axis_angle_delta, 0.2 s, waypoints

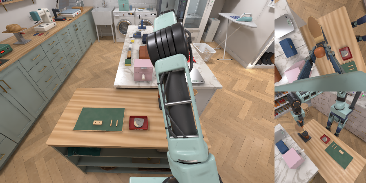R 640 -61 346, -1 -24 -97, -99 15 -2, 32. Base. Camera 2 137 765, 72 1 -69, 2 -100 0

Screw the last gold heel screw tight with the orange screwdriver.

position: -0.2 0.0 0.0; rotation: -0.05 0.01 1.00 27.4; gripper: 0.0
base: 0.0 0.0 0.0
